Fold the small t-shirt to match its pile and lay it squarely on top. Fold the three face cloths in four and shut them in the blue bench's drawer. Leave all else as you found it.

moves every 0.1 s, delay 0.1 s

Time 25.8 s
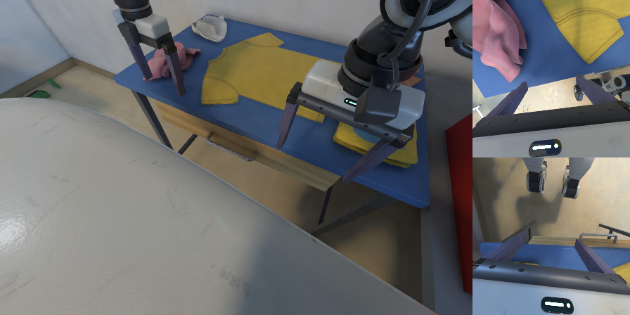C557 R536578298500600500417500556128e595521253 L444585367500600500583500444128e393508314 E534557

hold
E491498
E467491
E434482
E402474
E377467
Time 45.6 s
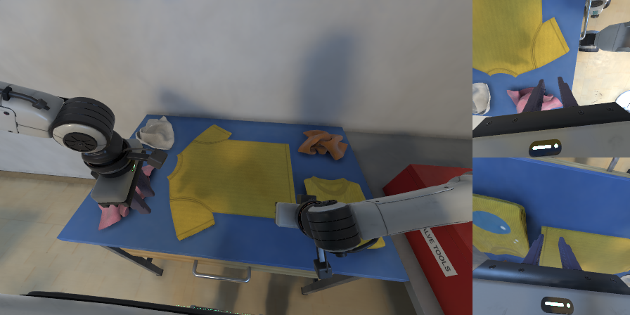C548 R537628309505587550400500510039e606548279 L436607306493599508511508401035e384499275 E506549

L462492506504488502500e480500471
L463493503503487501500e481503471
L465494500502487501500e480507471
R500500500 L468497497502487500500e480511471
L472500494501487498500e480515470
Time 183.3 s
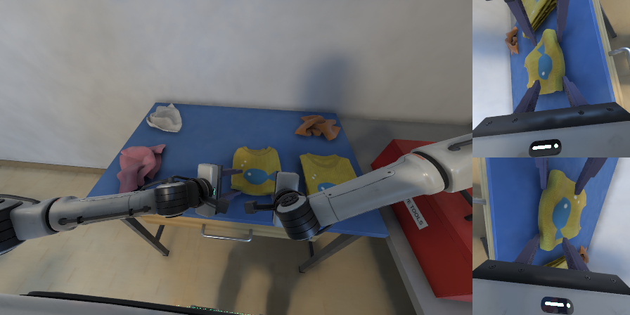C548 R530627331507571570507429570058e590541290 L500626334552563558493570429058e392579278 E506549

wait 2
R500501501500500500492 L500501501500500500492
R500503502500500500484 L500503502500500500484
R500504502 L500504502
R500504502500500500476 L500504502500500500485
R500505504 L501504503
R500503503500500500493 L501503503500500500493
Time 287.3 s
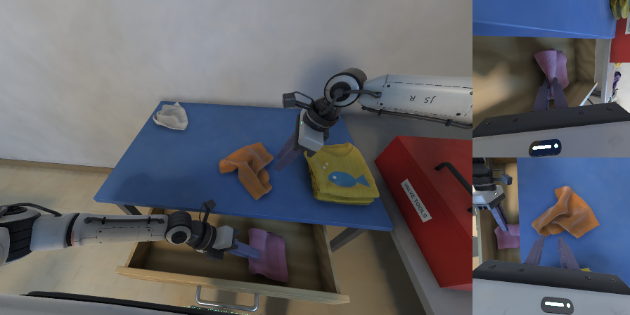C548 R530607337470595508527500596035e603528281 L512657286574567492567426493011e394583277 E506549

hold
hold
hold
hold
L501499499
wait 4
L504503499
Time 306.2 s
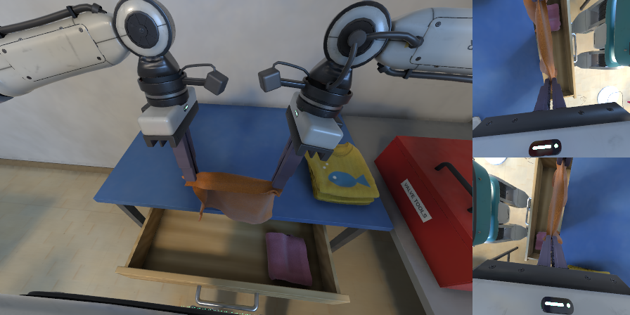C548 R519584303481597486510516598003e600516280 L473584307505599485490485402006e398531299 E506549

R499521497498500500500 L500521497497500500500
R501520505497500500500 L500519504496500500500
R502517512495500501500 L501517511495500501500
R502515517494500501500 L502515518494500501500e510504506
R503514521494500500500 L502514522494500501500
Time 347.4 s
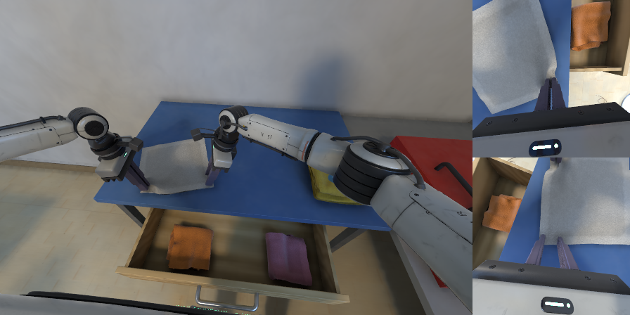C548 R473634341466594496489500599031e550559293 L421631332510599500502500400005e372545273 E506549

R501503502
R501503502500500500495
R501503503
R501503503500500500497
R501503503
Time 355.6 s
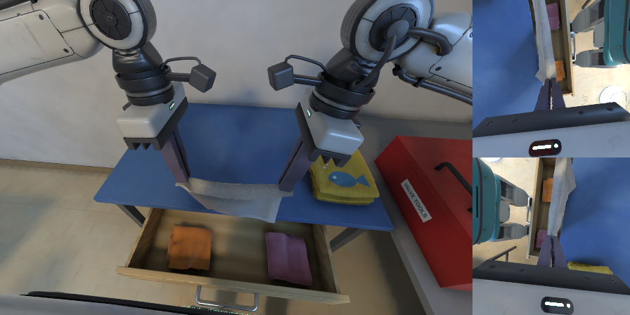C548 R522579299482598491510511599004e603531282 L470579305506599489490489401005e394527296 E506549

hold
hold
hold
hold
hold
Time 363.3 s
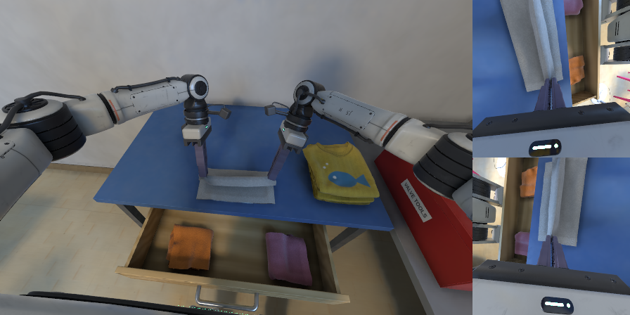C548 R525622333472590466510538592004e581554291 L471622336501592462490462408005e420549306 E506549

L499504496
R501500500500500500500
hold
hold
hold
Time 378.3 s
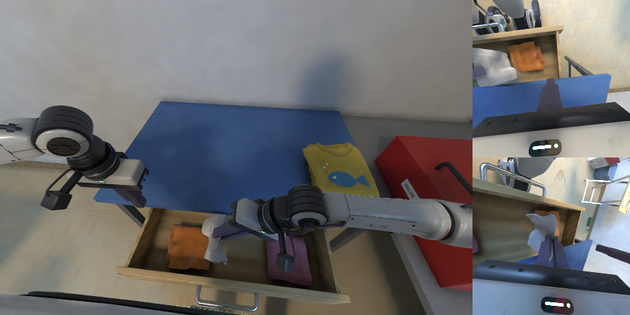C548 R484627291434575506425434508009e602570272 L434613307501600507400500507000e368538267 E506549

R497510501
R499503500
hold
hold
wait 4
R496504501501500501500
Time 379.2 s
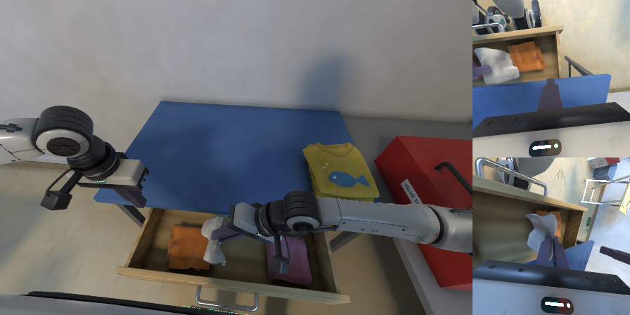C548 R483631291434575506426433508009e601573272 L434613307501600507400500507000e368538267 E506549

R492507501
R491509500500501502500
R493510500
R497511500500500502500
R502510501501500502500
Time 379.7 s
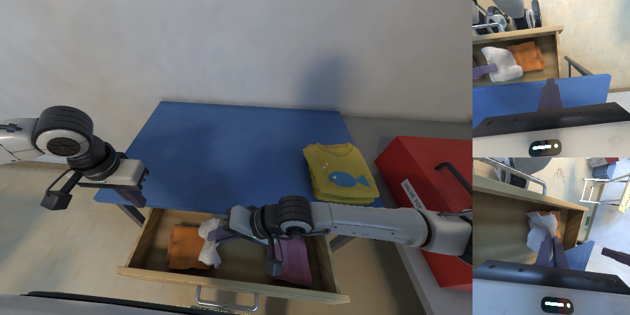C548 R480635292432573507427432508009e598576271 L434613307501600507400500507000e368538267 E506549

R506508500501500502500
R509507499500500502500
R511506499500500502500
R513505499
R515505498500500501500
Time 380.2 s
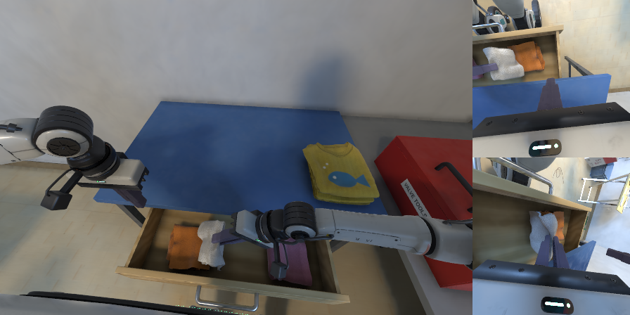C548 R483639292430571507429430507009e602577268 L434613307501600507400500507000e368538267 E506549

R516506498500500502500
R516506498
R516507498
R516508498500500501500
R516509498500500502500
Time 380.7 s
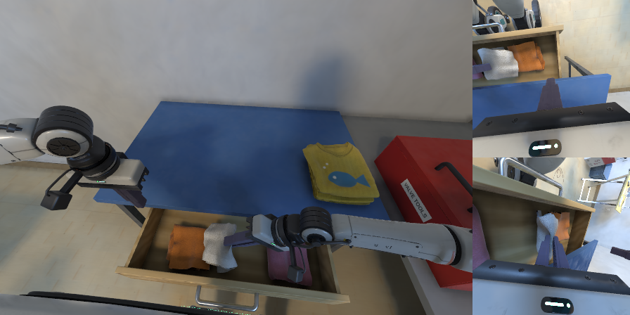C548 R492642291429570508431428507009e608574263 L434613307501600507400500507000e367538267 E506549

R516510498
R516511499500500501500
R515511499500500501500
R514511499
R513511498500500501500
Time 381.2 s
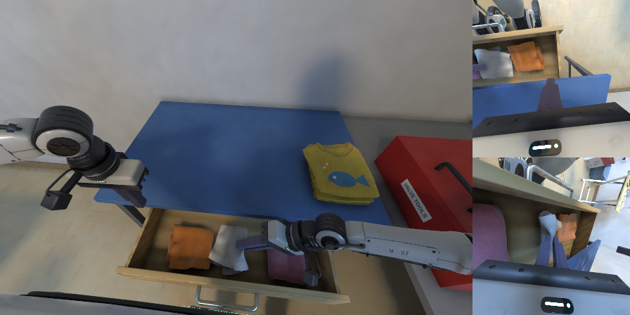C548 R500648290427568508432427507009e613572259 L434613307501600507400500507000e368538267 E506549

R512511498500500502500
R511511499
R510511499
R509510499
R508510499e501500498
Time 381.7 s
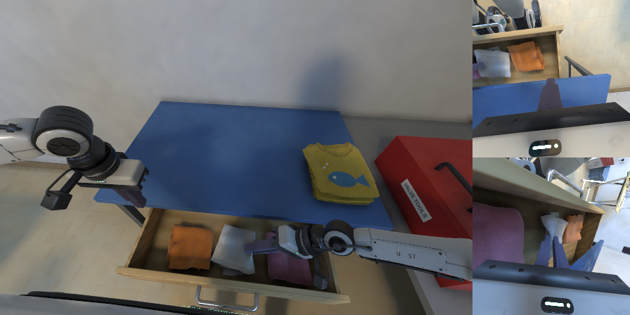C548 R507654289426567508433426507009e616572256 L434613307501600507400500507000e368538267 E506549

R505506500
hold
hold
hold
L512506495499501500500
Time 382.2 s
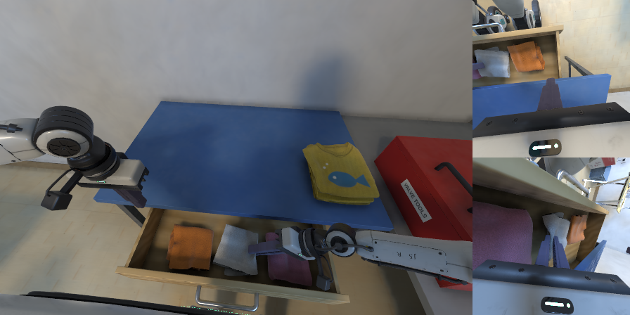C548 R509657289426567508433426507009e616572255 L434613307501600507400500507000e368538267 E506549

L523512489498501501500
L528514487498502501500e515503526
L528514487498502500500
L527514487498502500500
L527514487497502500500
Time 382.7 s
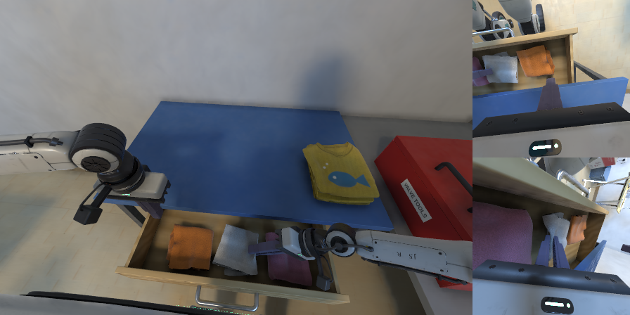C548 R509657289426567508433426507009e616572255 L448620301500600503401499510000e376541280 E506549

L527515487497501500500
L527516487498501500500
L527518488499502500500
L527520489500502499500
L527521489500502499500
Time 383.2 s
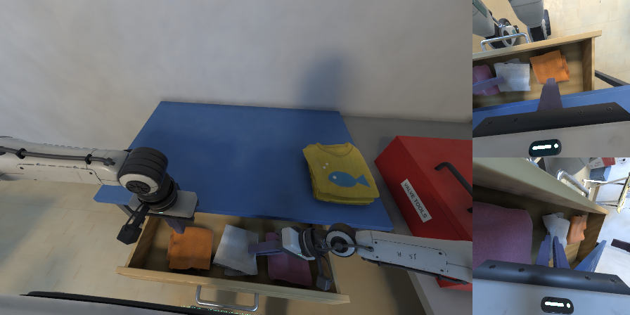C548 R509657289426567508433426507009e616572255 L461628295499600500401499513000e386547290 E506549

L526522488500503499500
L526523489
L526523489500502500500
L523522490500503500500
L520521491e523513507
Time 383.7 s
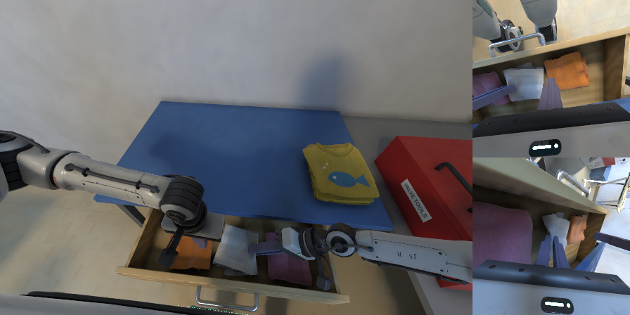C548 R509657289426567508433426507009e616572255 L475641288499600500401499517000e401557297 E506549

L516520493500501499500
L511519495500501499500
L506518497500501500500
L504518498500501500500
L504518498
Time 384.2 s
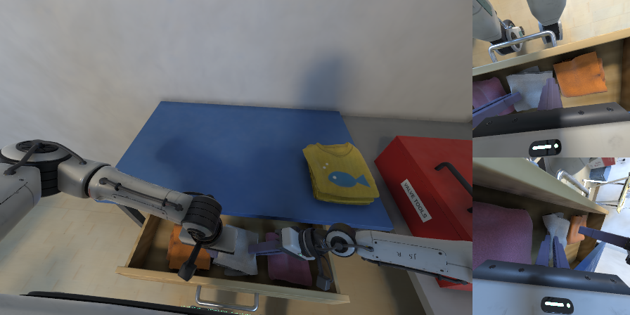C548 R509657289426567508433426507009e616572255 L482651285499600500402500520000e410564299 E506549

L503516498
L502510499
hold
L500500500500501500500
hold
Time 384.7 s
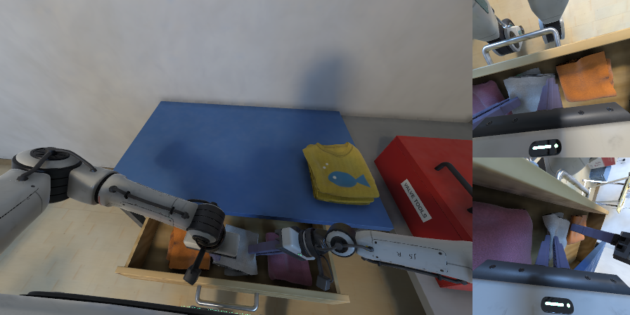C548 R509657289426567508433426507009e616572255 L483657285500600500402500520000e412567298 E506549

hold
L500505500
L500509500
L500510499
L500509499
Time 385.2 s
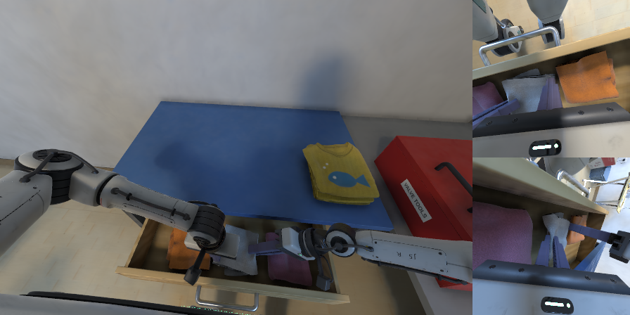C548 R509657289426567508433426507009e616572255 L483659285500600500402500521000e413568298 E506549

L500507500
L500506500
hold
hold
hold
L500501499500499500500
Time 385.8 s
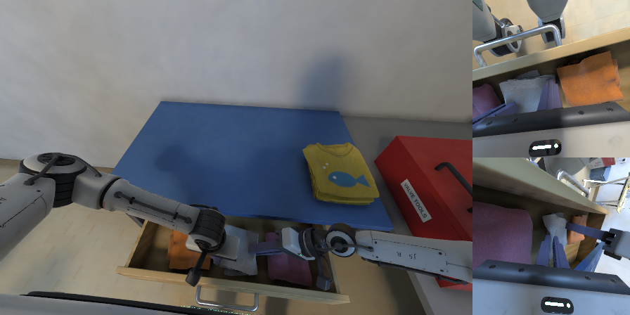C548 R509657289426567508433426507009e616572255 L483662285500600500402500521000e413570298 E506549

L500502498500498500500
L500502497500496500500
L500501495500495500500
L500501494500495500500
L501502494500495500500
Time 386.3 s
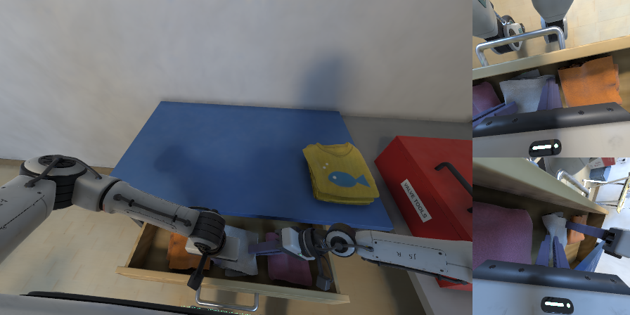C548 R509657289426567508433426507009e616572255 L483662283500600500401500515000e413571297 E506549

L501502494500494500500
L501501493499494500500
L501501493499494500500
L501501493499494501500
L502501494500495501500
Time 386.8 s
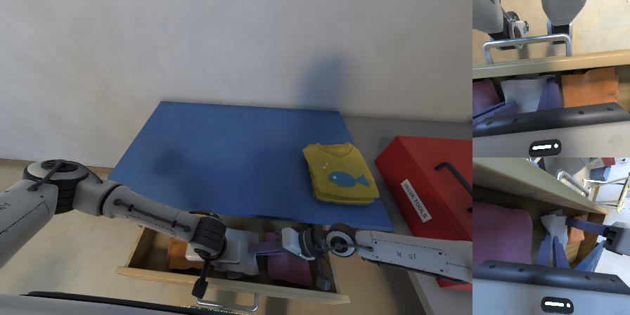C548 R509657289426567508433426507009e616572255 L484662281500600500400500504000e413573296 E506549

L502501494500495500500
L501501495499496500500
L501501496499497500500
L500502498500498500500
L500501498
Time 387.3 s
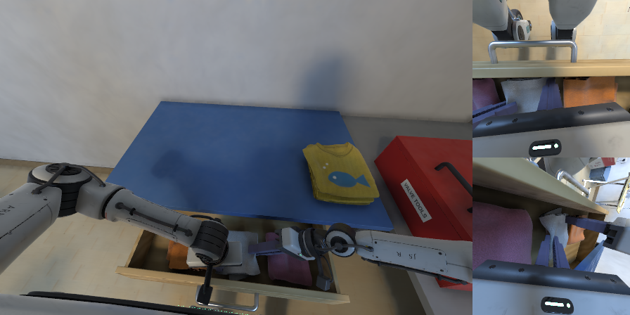C548 R509657289426567508433426507009e616572255 L485662278500600500400500497000e414575295 E506549

hold
hold
L499502500499501500500
L499502501499502500500
L498501503500503500500
L498501504500504501500
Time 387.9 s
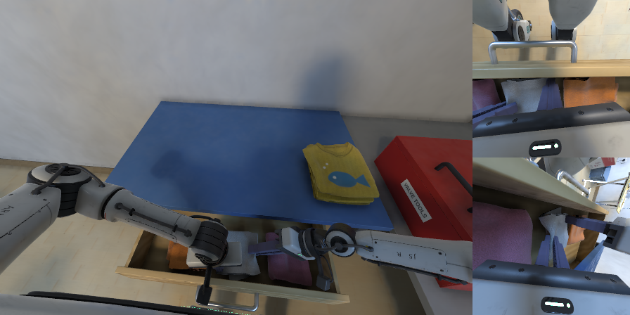C548 R509657289426567508433426507009e616572255 L485662279500600500400500498000e414575295 E506549

L497501506500506501500
L497501507500507500500
L497501507500507500500
L497501507500506500500
L497501508500506501500
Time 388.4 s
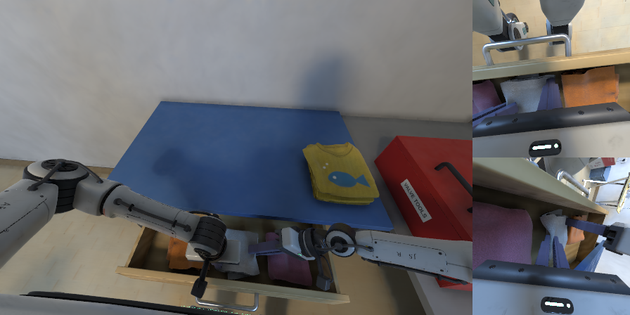C548 R509657289426567508433426507009e616572255 L484662281500600500400500509000e413573296 E506549

L497502508500507501500
L498502507500507500500
L498501507500507500500
L498501507501506500500
L499501506501505500500
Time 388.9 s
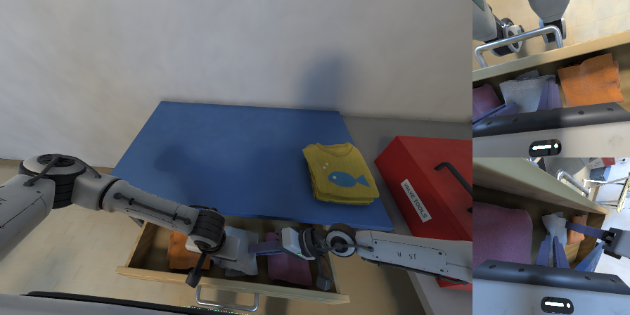C548 R509657289426567508433426507009e616572255 L483662284500600500402500521000e413570297 E506549

L499501504500504500500
L499501504500503501500
hold
hold
hold
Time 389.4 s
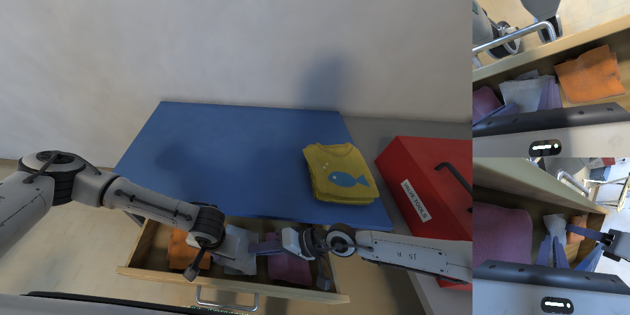C548 R509657289426567508433426507009e616572255 L482662286500600500404500527000e413569298 E506549

L500497501500499500500
L500493501
L500491501500499500500
L500491501500498500510
L500492501500494500507
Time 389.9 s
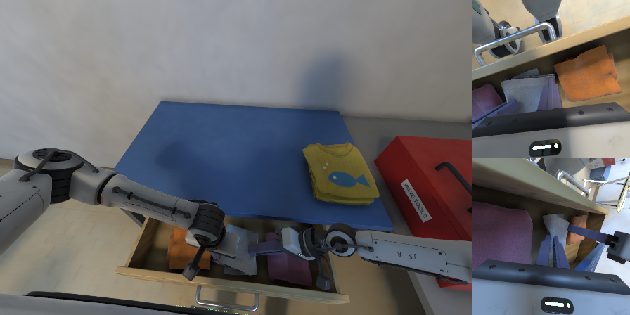C548 R509657289426567508433426507009e616572255 L483659286500600500403500526000e413568298 E506549

L501494500500489500509
L501496500500487500500
L500497501500486500500
L500497501500486500508
L500496501500487500508
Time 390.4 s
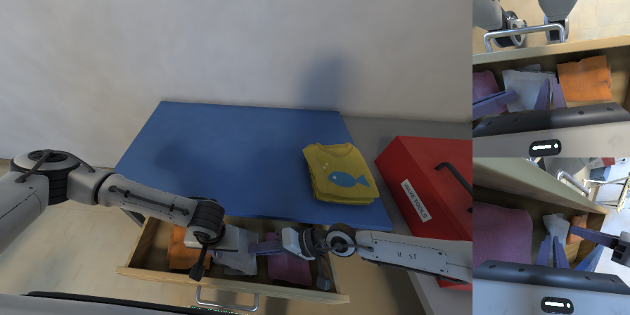C548 R509657289426567508433426507009e616572255 L483657287500600500400500505012e411568298 E506549

L500496501500487500500
L500497501500487500504
L500497501500487500500
L500498501500487500503
L500498501500486500500
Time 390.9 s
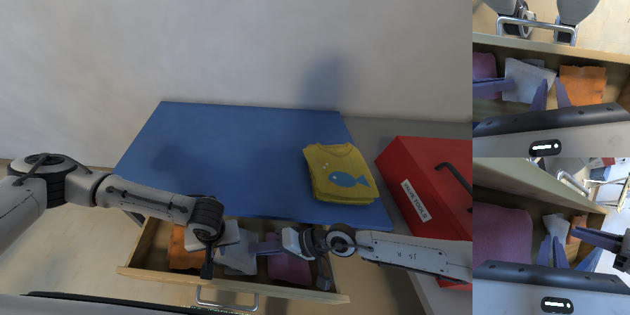C548 R509657289426567508433426507009e616572255 L483655287500600500402500480023e410570297 E506549

L501499502500485500503
L501500501500485500500
L500500501500485500503
L500500501500486500500
L500500501500486500503
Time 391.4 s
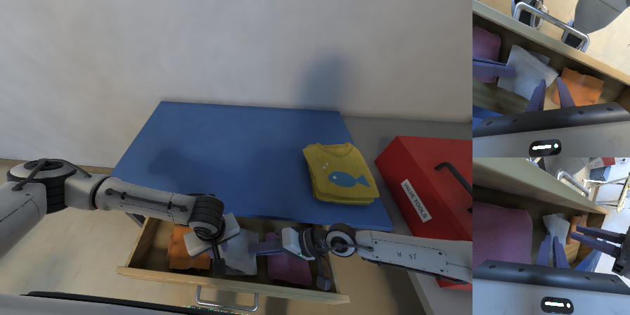C548 R509657289426567508433426507009e616572255 L483654288500600500413500451028e409572295 E506549

L500500501500485500500
L500500501500485500503
L500500501500485501500
L500500501500486501503
L501500501500486500500
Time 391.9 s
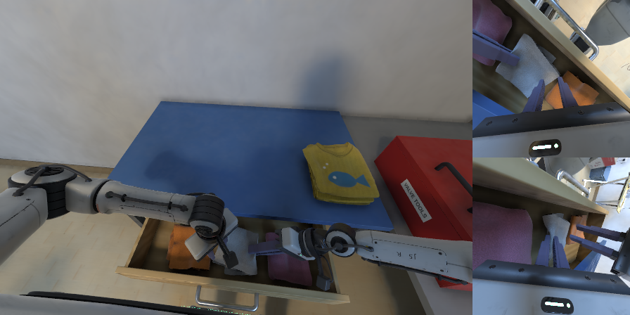C548 R509657289426567508433426507009e616572255 L483654288500600500428499431038e409574293 E506549

L501500501501485500500
L500501501501485500500
L500501501500486500500e500502499
L500501501500487500500
L501502501500488500503
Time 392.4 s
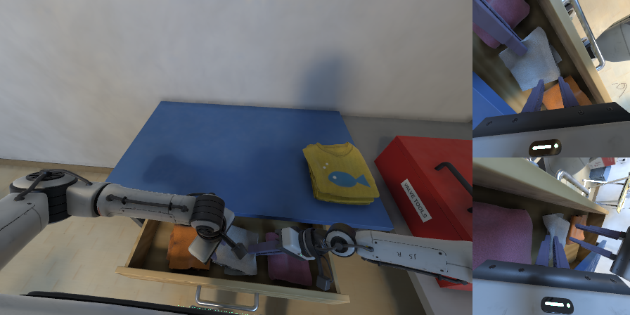C548 R509657289426567508433426507009e616572255 L483654289500600500449500414037e409576292 E506549

L501503501500488500500
L501503501500488500500
L501503501500488500500
L500503501500488500500
L500503501500488500500
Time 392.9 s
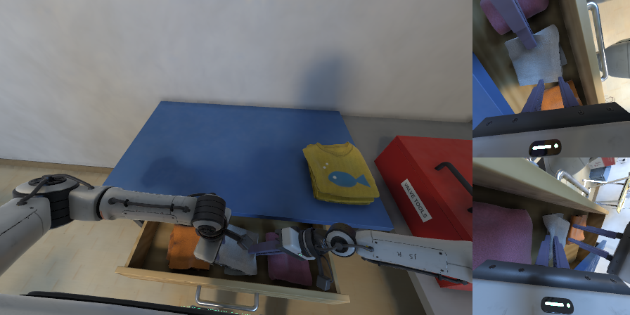C548 R509657289426567508433426507009e616572255 L484656290500600500470500405037e409579291 E506549

L500503501500489500500
L500502501500493500500
hold
hold
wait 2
L500505500
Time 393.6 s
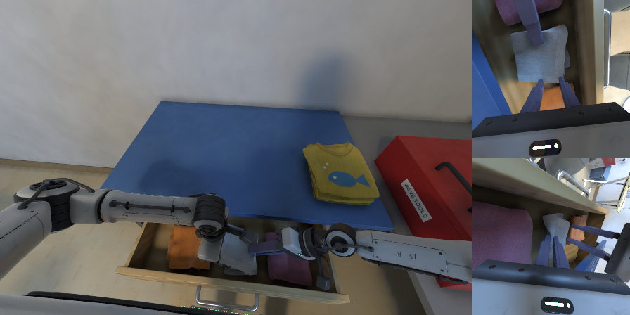C548 R509657289426567508433426507009e616572255 L483657290500600500483500401040e409580289 E506549

L500510500
L500511499
L501509500
L501507500
L500506500
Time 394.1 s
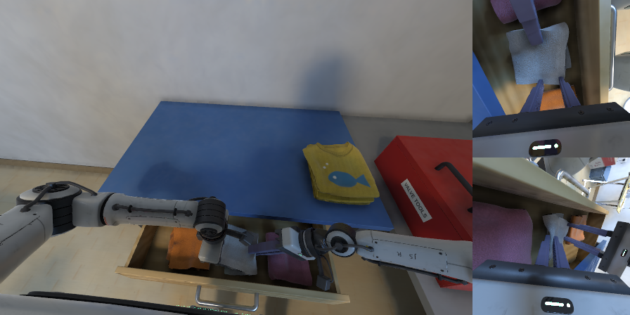C548 R509657289426567508433426507009e616572255 L484661290500600500483500401040e410582288 E506549

hold
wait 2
L499502501500500500494
L500502502500500500490
L500502503
L500502504500500500490
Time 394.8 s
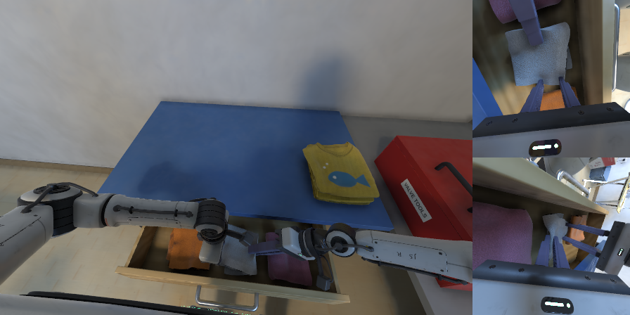C548 R509657289426567508433426507009e616572255 L484662290500600500483500402040e410582288 E506549

L500502504
L500502504500500500490
L500502505
L500502504501499500493
L500501504
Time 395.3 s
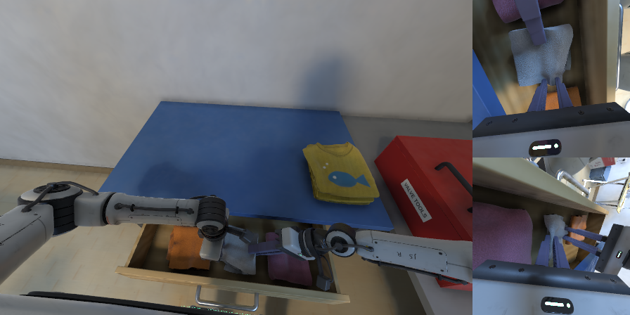C548 R509657289426567508433426507009e616572255 L484662292500600499482499402022e410582288 E506549

L500502503500500501496
L500502504
L500502504500500500493
L499502503501500500493
L499502502
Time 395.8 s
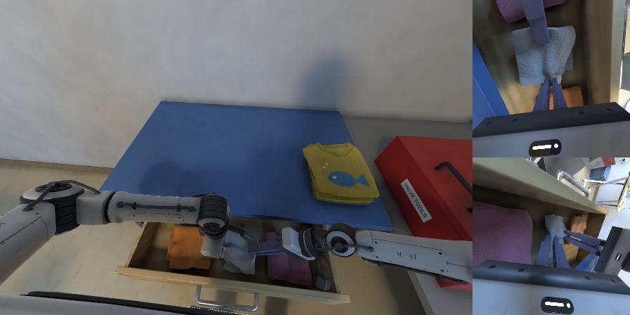C548 R509657289426567508433426507009e616572255 L484662293500600499483499402009e411582289 E506549

hold
L499502502
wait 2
L500494501
L501487501
L502483500
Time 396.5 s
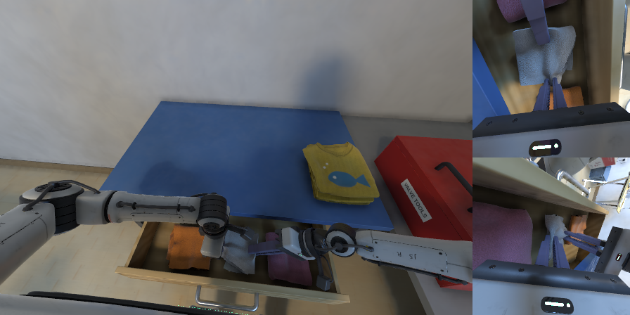C548 R509657289426567508433426507009e616572255 L484661293500600500483500402008e411581289 E506549

L502482499
L503482499500499500500
L504482499
L504483498499499500500
L504485497500498500500
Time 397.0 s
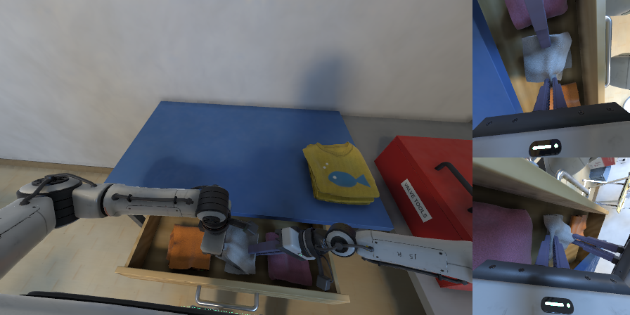C548 R509657289426567508433426507009e616572255 L486652293500600500483500401008e411579291 E506549

L503490496500495500500
L502494495500492500500
L502496494500490500500e502500500
L502498493500490500500
L501501493500490500500
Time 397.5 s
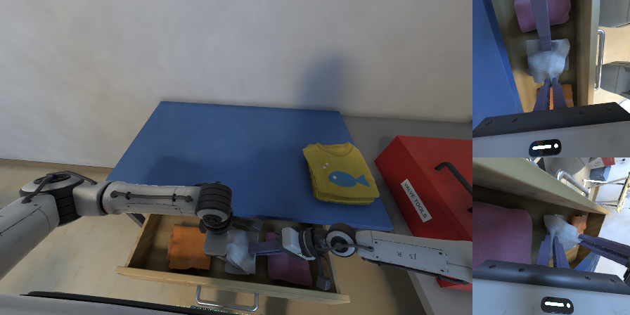C548 R509657289426567508433426507009e616572255 L487647291500600500495500400008e412579292 E506549

L499503494499490500500
L498506495499492500500
L498510496500494500500
L498512497500495500500
L498513498500496500500
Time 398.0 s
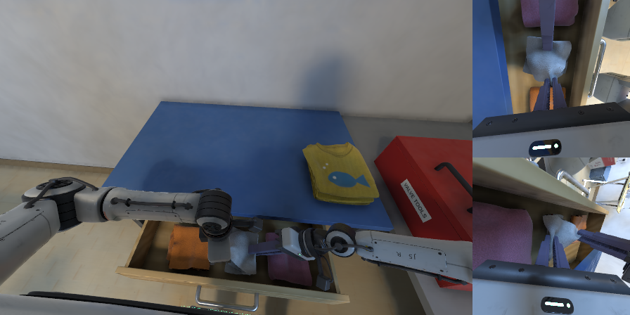C548 R509657289426567508433426507009e616572255 L487649288500600500510500401008e412581290 E506549

L498512499
L499512499
L500511499500501500500
L500510500
L500506500500501500500
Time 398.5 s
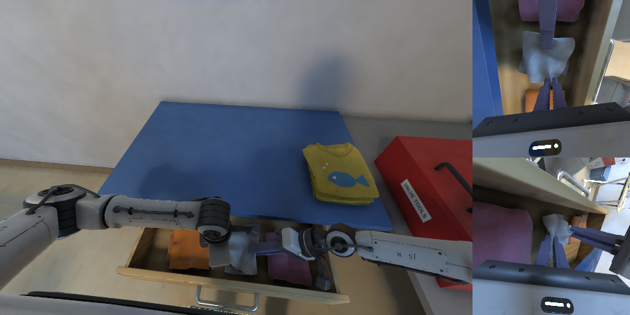C548 R509657289426567508433426507009e616572255 L486656287500600500513500401008e411584288 E506549

L500502500
hold
hold
L500494502501501500500
L500489503502503500500
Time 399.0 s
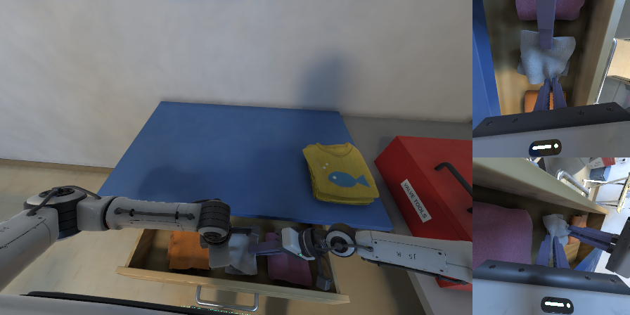C548 R509657289426567508433426507009e616572255 L486657287500600500512500401008e411584287 E506549

L499488505503503500500
L499490506503504500500
L499492508503507500500
L499494510504510501500
L499496510504511500500
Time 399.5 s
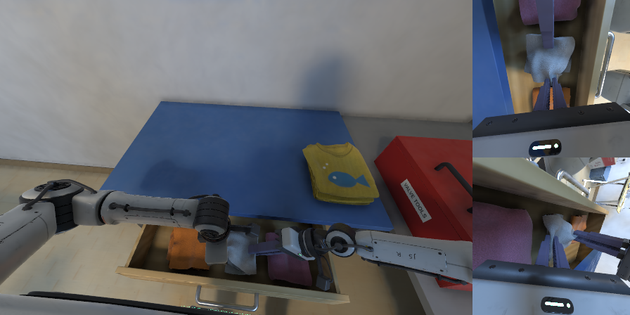C548 R509657289426567508433426507009e616572255 L486652290500600505502505400008e411581289 E506549

L499499508504511500500
L497504506503508500500
L497508503502504500500
L497511500502502500500
L498512497502502500500
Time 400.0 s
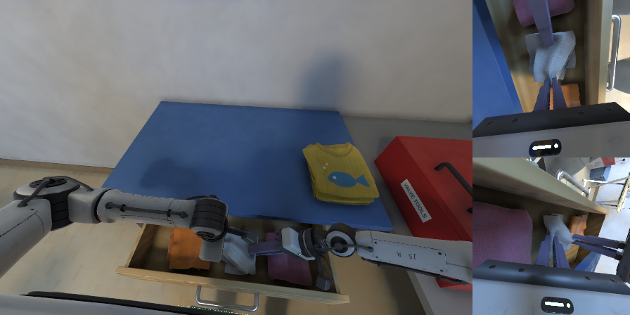C548 R509657289426567508433426507009e616572255 L485653293501599511488511401008e409579290 E506549

L498512497
L499511497500499500500
L499510496500498500500
L500510496500497500500
L500510497
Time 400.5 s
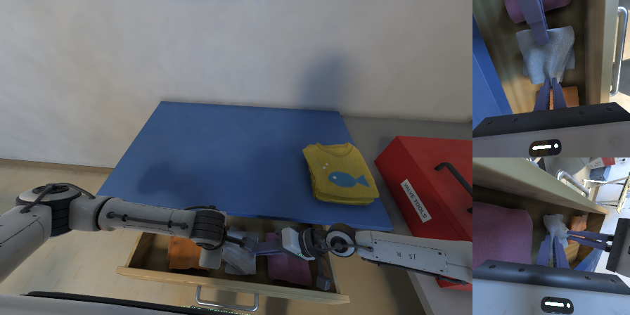C548 R509657289426567508433426507009e616572255 L484659292501599512489512401008e409582288 E506549

L500509497500498500500
L500505499
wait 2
L500502498499499500505
L500501497500497500510
L500501496500497500500
